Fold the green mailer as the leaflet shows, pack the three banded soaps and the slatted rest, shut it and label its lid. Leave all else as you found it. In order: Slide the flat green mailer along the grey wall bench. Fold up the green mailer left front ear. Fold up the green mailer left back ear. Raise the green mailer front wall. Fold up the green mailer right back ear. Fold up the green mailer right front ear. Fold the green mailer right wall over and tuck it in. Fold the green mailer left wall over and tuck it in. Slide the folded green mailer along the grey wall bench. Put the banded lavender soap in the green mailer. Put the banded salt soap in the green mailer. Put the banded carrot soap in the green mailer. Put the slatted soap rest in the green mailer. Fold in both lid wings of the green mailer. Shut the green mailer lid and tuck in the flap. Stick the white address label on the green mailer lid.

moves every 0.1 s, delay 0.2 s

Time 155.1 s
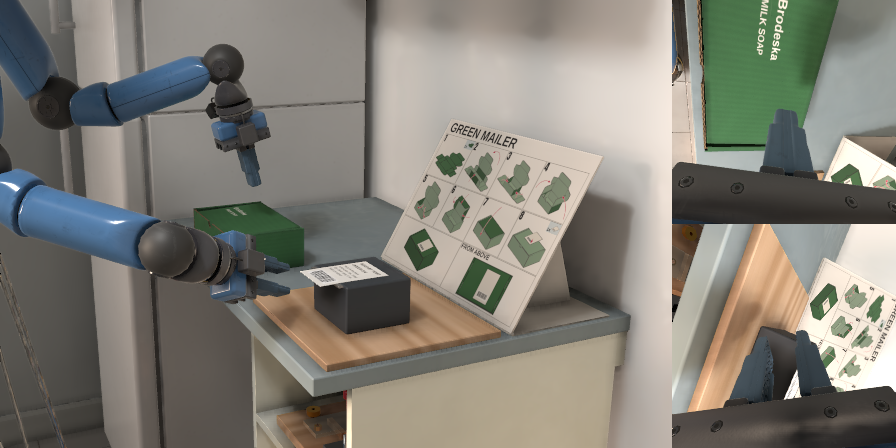C516 R480613563560540569498414551026e373566550 L461595650521597510588476542000e371555646

R514501477516493505500
R512504486509496503500
hold
R500500501500500501500
hold
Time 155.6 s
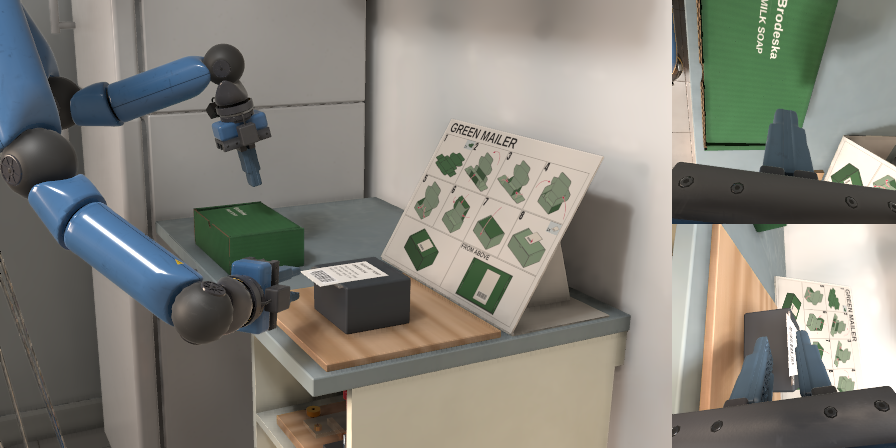C516 R484609549542513590505401512026e401560533 L461595650521597510588476542000e371555646

hold
hold
R501501500
L500500499
R500500500 L500500499
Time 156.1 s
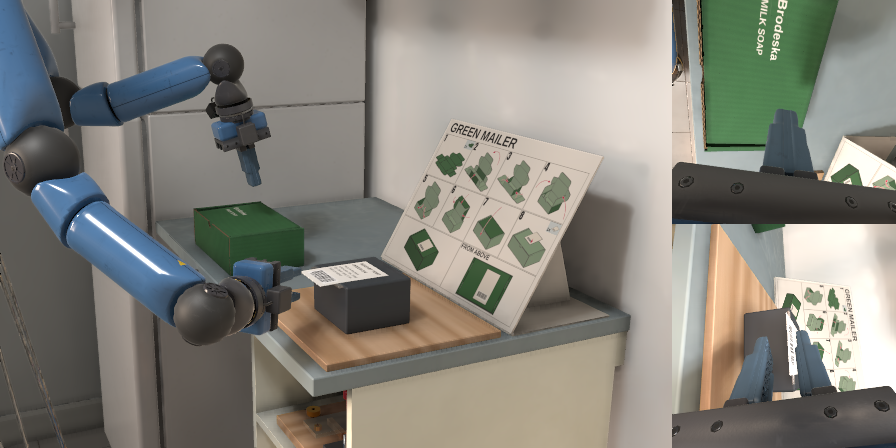C516 R484608549541514590506401512026e401560533 L461595650521597510588476542000e371555646

hold
hold
R508499504
R517500508
R521500509
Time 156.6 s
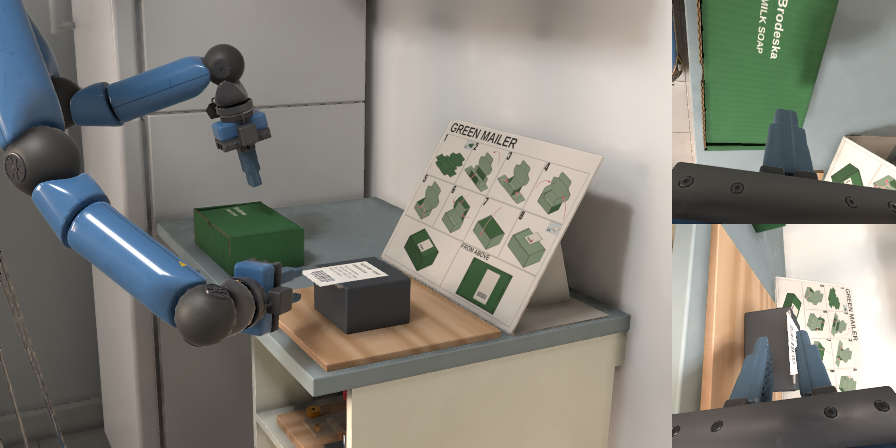C516 R484609549541514590506401512026e402560533 L461595650521597510588476542000e371555646

R519500509
R511500505
hold
R499499500
R499499500500500500474
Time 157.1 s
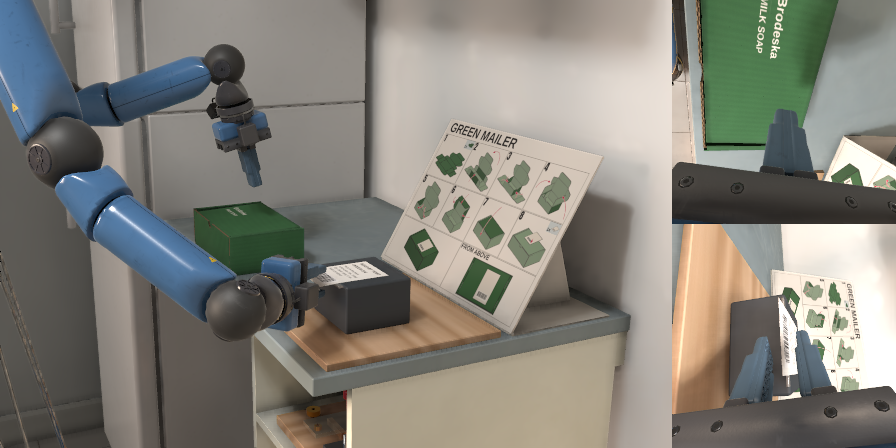C516 R493609553541514590506401512026e410557531 L461595650521597510588476542000e371555646

hold
hold
hold
hold
hold
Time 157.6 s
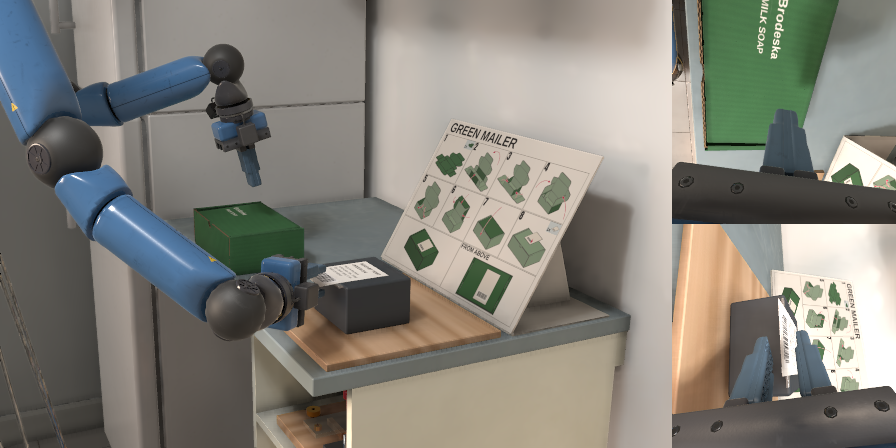C516 R493609553541514590506401512026e410557531 L461595650521597510588476542000e371555646

hold
hold
hold
R493497497
R486491493
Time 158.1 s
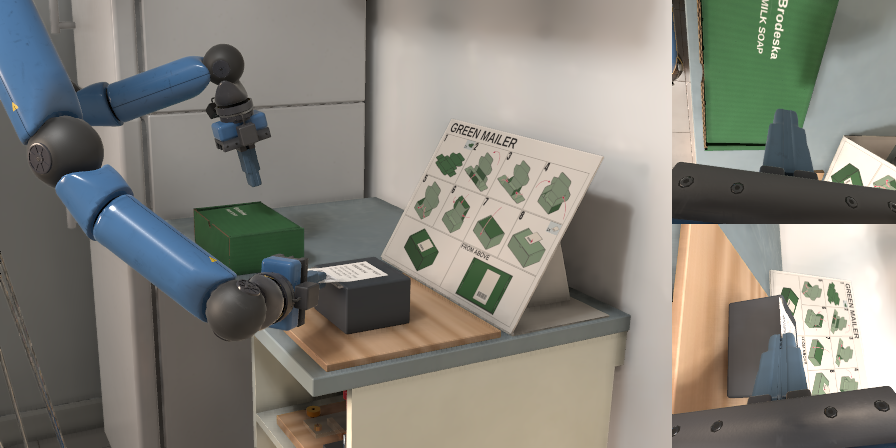C516 R493608553541513590506401511001e410557531 L461595650521597510588476542000e371555646

R479481490
R479474491
R484481500501500499500
R490491511
R490496523502500499500
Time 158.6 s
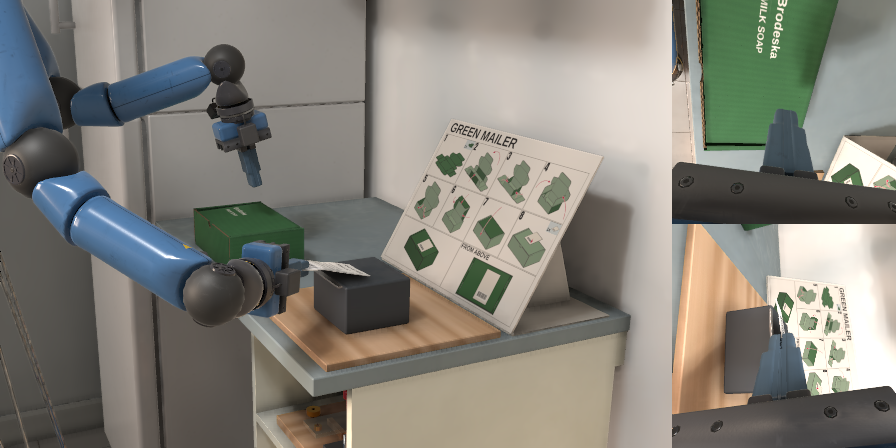C516 R486601549542514590506401513000e399562535 L461595650521597510588476542000e371555646

R486497534503500499500
R480498544
R476497551502500499500
R472497557503500498500
R471498562
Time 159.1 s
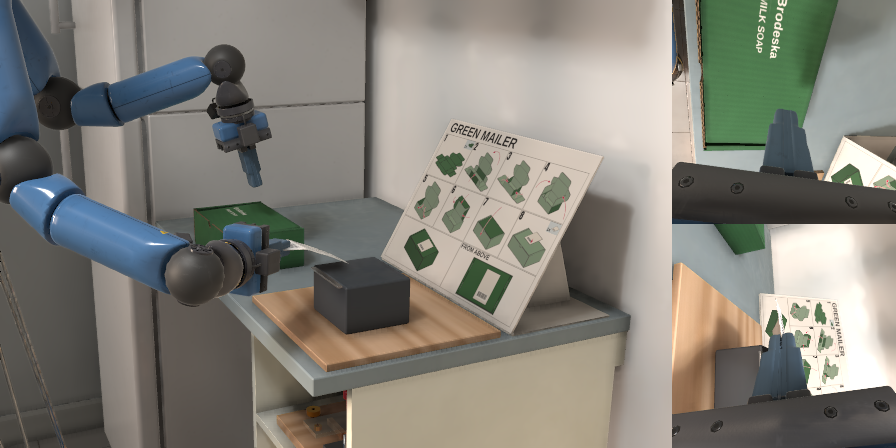C516 R478598564542511590505401510000e386565544 L462595650521597510588476542000e371555646

R470499565502499499500
R470499566503499499500
R471500565503500499500
R472500564502500499500 L501500500
R474500560502500499500 L506501502
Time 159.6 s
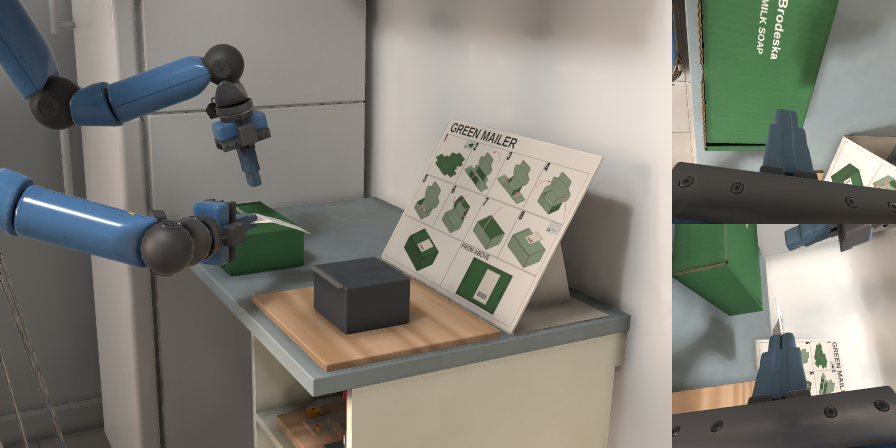C516 R462597599541506591503400505000e363566551 L461595650521597510588476542000e371555646

R477500557 L513502505
R484505555501500502500 L516502506499500501500
R491508551500500505500 L515502505
R497506532 L509502503
R499502511499499501500
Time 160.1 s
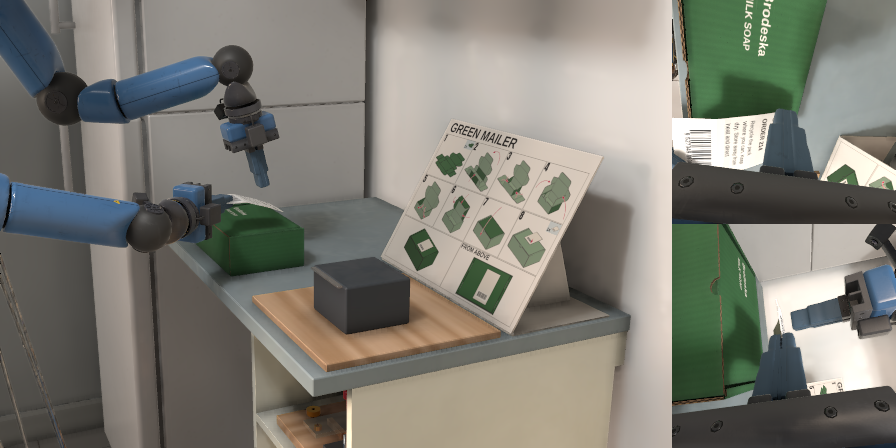C516 R449598632542503591503400502000e361565543 L466595651521597510588477542000e375553647

L499499500
R499499500500500500500 L499498499500500500500
L499499500
hold
hold
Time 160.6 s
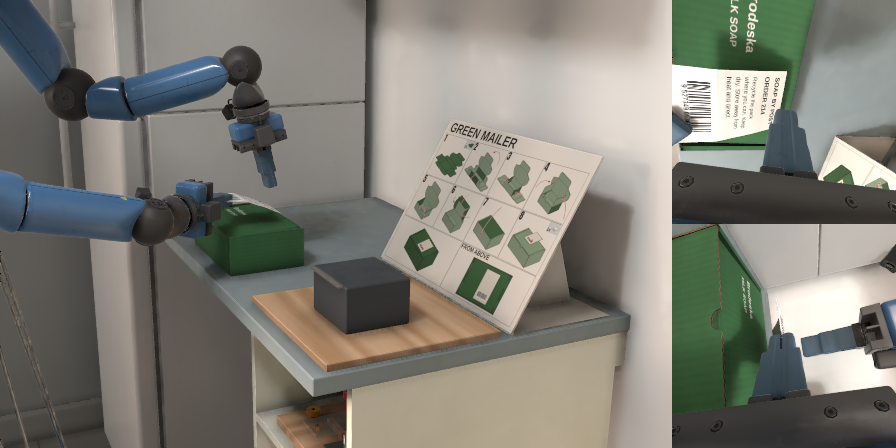C516 R448599640541505591506400503000e365566543 L468596652520597510588478542000e378551647

R501500500
L500500500
hold
hold
R502511501498500502500 L500500500
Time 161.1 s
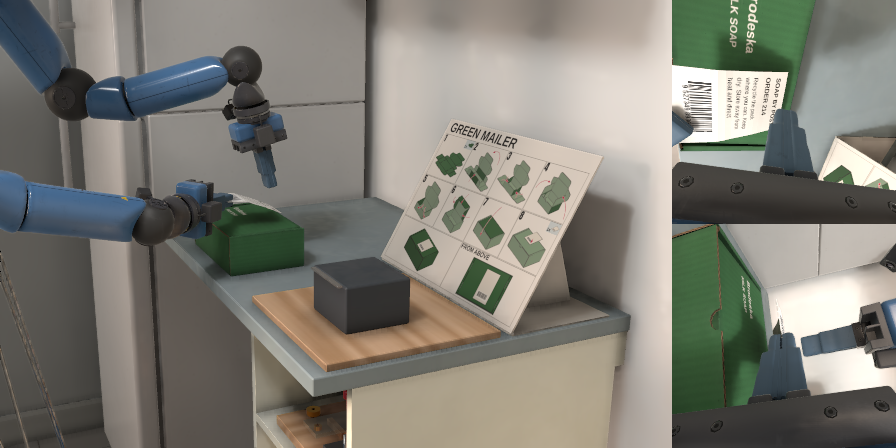C516 R449599641541505591506400503000e365566543 L468596653520597509588478542000e378551647

R503522501496500504500 L500502500
R502520501497500504500 L501513501500500501500
R501513500 L501525501
R500507500 L501527501
L500524500499500501500
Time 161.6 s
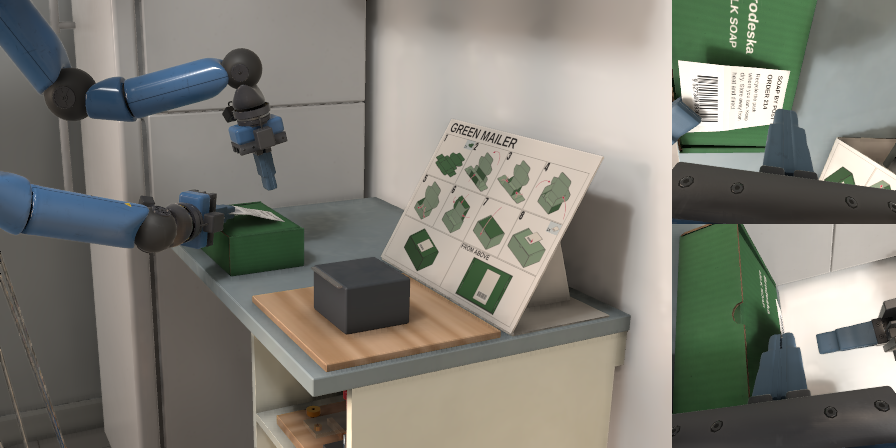C516 R449606641541510591511401507000e367566545 L468598653520598510588478542000e378551647

L500519500
L500515500
L500512500
L500509500
L500508500
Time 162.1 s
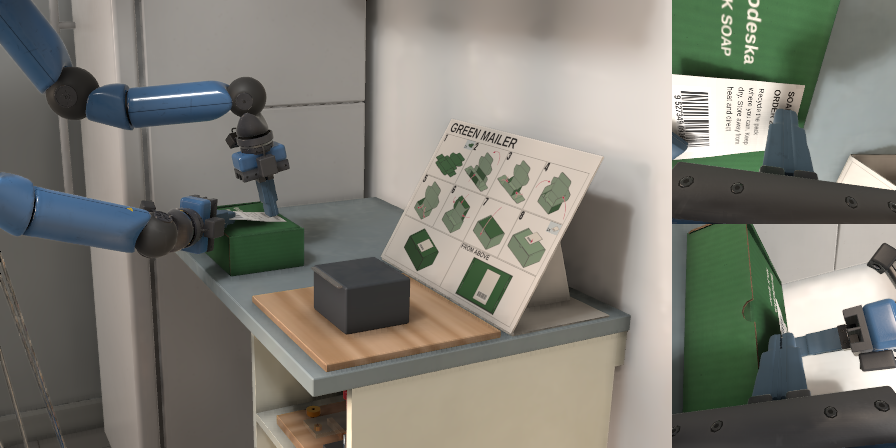C516 R449608641541511591511401507000e367566545 L469611653518598509588480542000e378551648

hold
hold
R500499500500500500510
R500498500
R500498500
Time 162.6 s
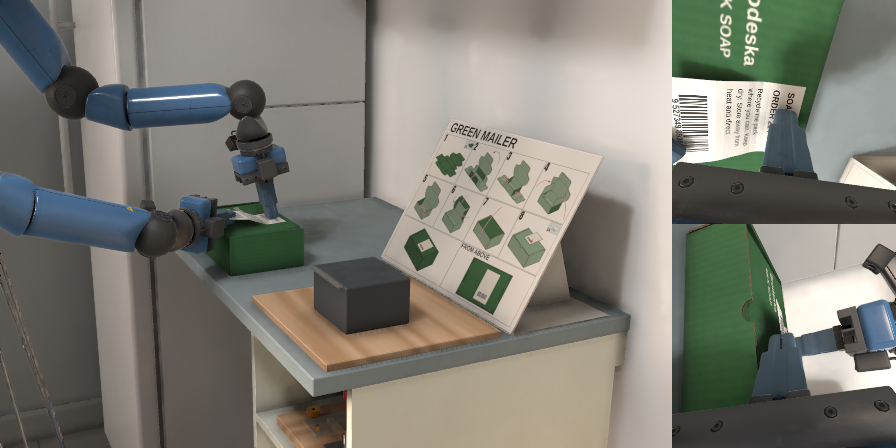C516 R449608641541511591511401507000e368566546 L469612653518598509588479542000e378551648

R498499497
R494498483
R490497467499501500500
R492494461500507500500
R496491461500514500500 L498506499500500500528
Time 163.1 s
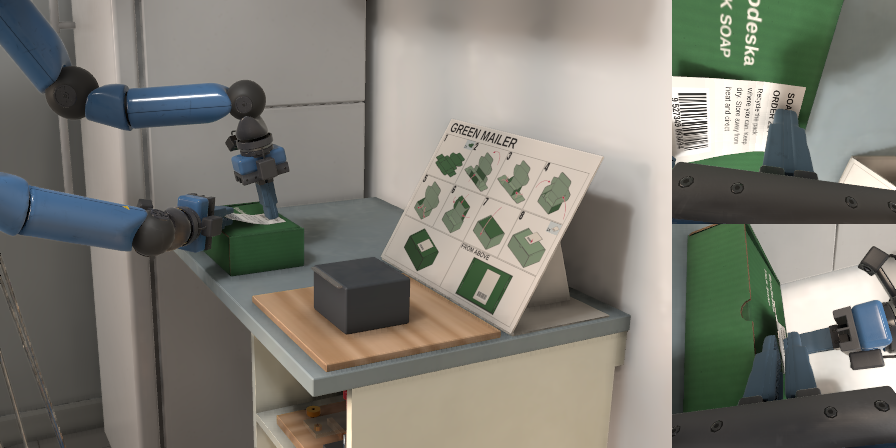C516 R448607638541511591511401507010e365566544 L469612653518598509588479542000e378551648

R500488462500517500500 L491498496499500501500
R502486464500516500500 L482491491498500504500
R502490477500510500500 L476488488495500509500
L472493487493500514500
R500499499 L477504489495500512500
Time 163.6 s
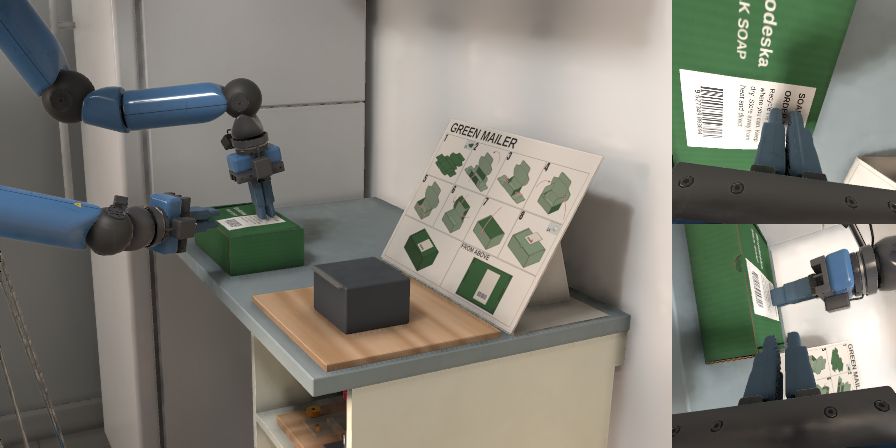C516 R446601616561512579513401505010e346561535 L465610651516598508589482542015e375553647

L485514493497500507500
L493515497
L498512499
L499509499
hold
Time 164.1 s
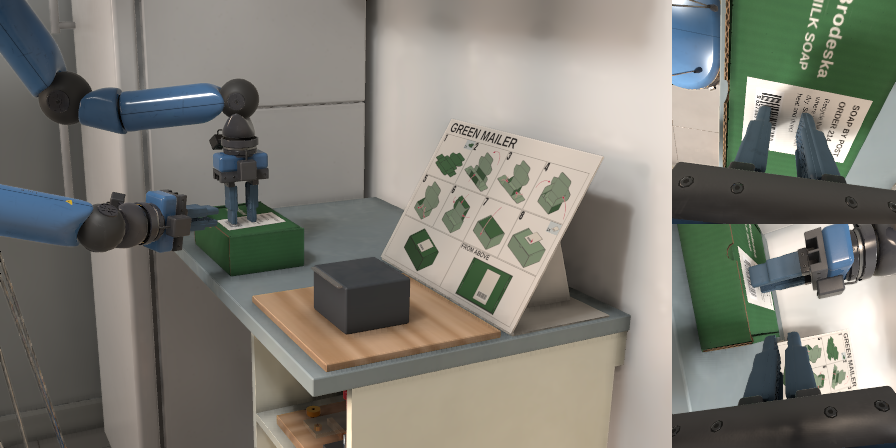C516 R446600614563512577513401505010e345560534 L455612646500600500590500543027e375553647

L499509500499500502500
hold
hold
hold
R502500501
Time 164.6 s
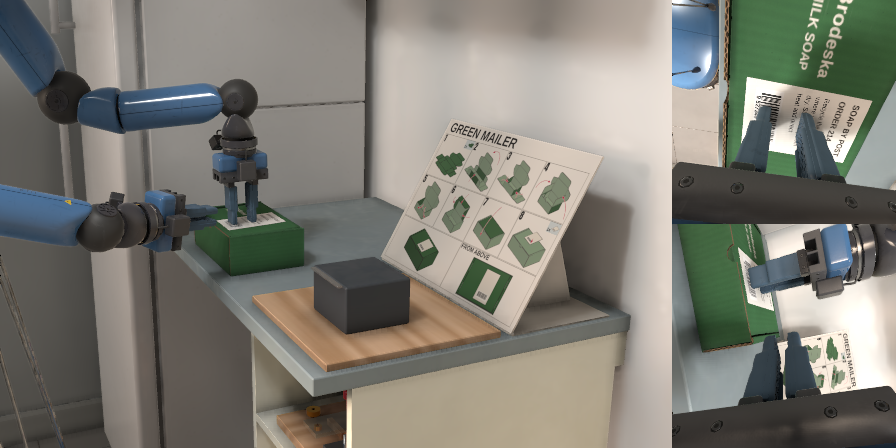C516 R445600614563511577513401505010e345560534 L455612646501600501590499543027e375553647

R503501501
hold
hold
hold
R503497498500500500540 L499491501503500495540
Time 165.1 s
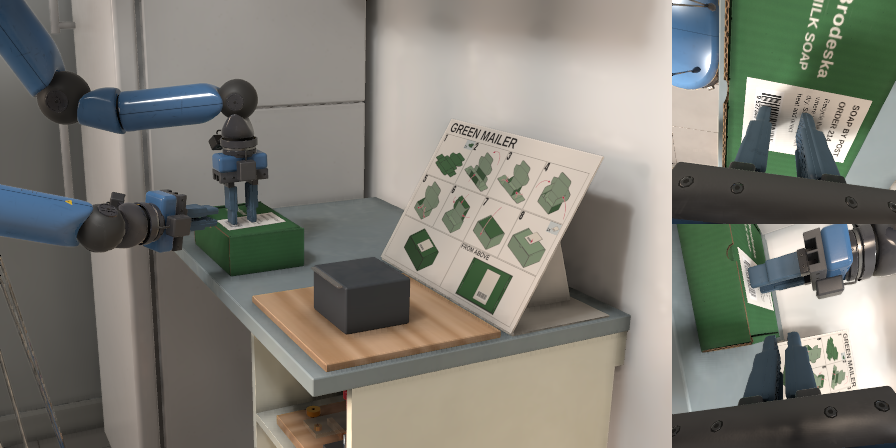C516 R446600614563511577513401504010e345560535 L455612646501600501590499543028e375553647

R504494496500500500540 L497474504506499488540
R503492495500500500540 L493465508505497488540
R501492495500500500540 L485468511502494491540
R501492495500500500540 L477472516501493492527
R501493495 L470477521502493493500
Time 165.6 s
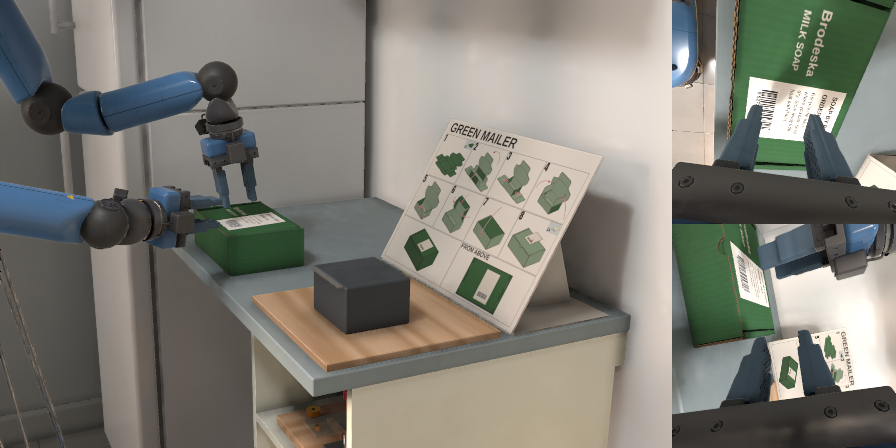C516 R447598612563512577513401504037e344560536 L453602649515599507587483545050e366558646

R502496497 L463482525502492493500
L461487526502493493500
L474493517501496496500
L491497506
hold
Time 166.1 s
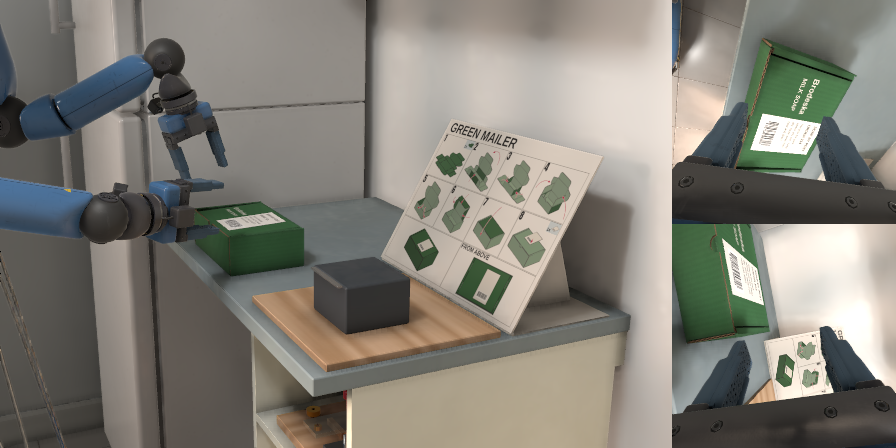C516 R448596611563512577513401505070e342560537 L435591660528595513578470555070e346564648

hold
hold
hold
R498499500
R498498500 L499500500
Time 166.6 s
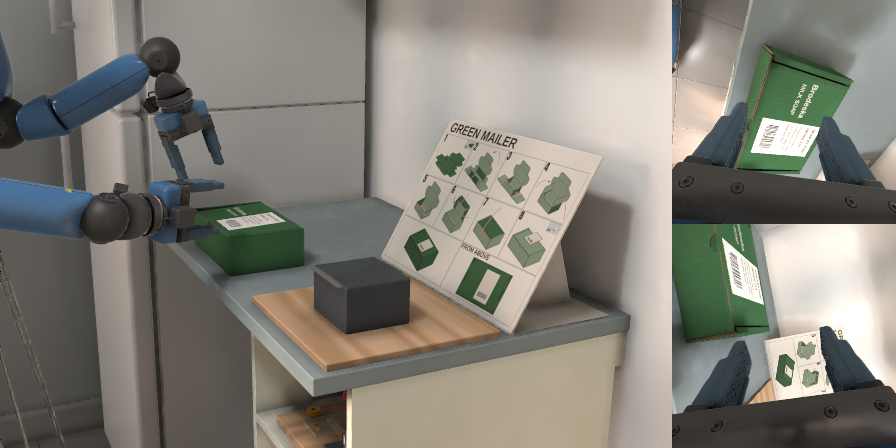C516 R448596611563512577513401504070e342560537 L434591661528595513577470556070e344565649

hold
L500500500
hold
hold
R499500500
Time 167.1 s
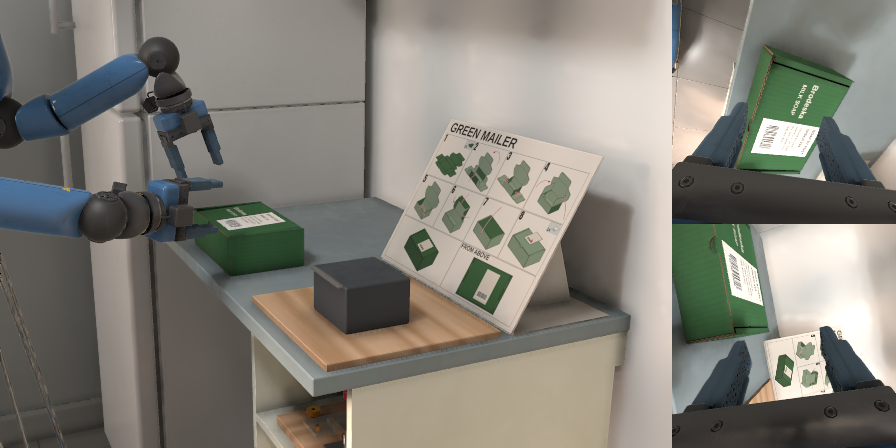C516 R448595611563512577513401505070e342559537 L434591661528595513577470556070e344565649

hold
hold
hold
hold
hold
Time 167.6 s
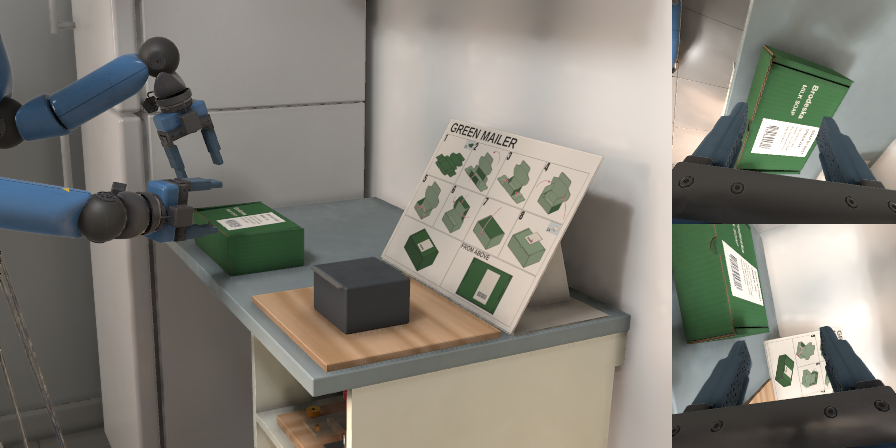C516 R447595611563512577513401505070e342559536 L434591661528595513577470556070e344565649

hold
hold
hold
hold
hold
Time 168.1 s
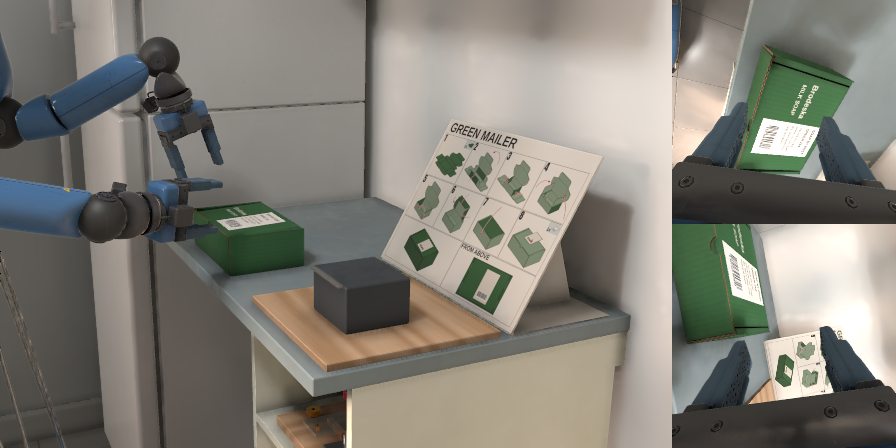C516 R447595611563512577513401505070e342559536 L434591661528595513577470556070e344565649

done
